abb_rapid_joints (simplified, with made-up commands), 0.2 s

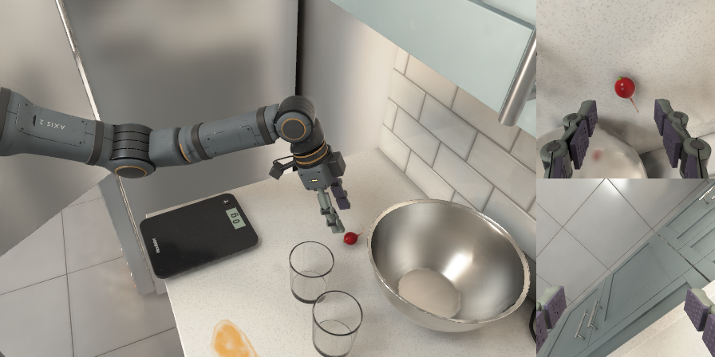R joints 56 0 60 0 -116 0, 642 -216 104, 0 0 -100, 0 100 0, 106. L joints 41 36 66 33 -85 -9, 652 491 79, 43 3 -90, -8 100 -1, 56. Torso joints 749. Camera 752 -109 707, -29 68 -67, 93 38 -1
T_ROB_R: MoveAbsJ [56.2,0.0,59.9,-0.1,-115.8,0.0], v10, fine, tool0;
T_ROB_R: g_MoveTo 105.9;
T_ROB_L: MoveAbsJ [41.1,35.9,65.8,33.0,-85.3,-9.4], v10, fine, tool0;
T_ROB_L: g_MoveTo 56.4;
Set_torso [749.4];

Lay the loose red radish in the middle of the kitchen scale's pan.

T_ROB_R: MoveAbsJ [56.1,0.0,60.1,-0.1,-116.1,0.0], v10, fine, tool0;
T_ROB_L: MoveAbsJ [42.9,33.8,62.3,29.9,-83.9,-10.5], v80, fine, tool0;
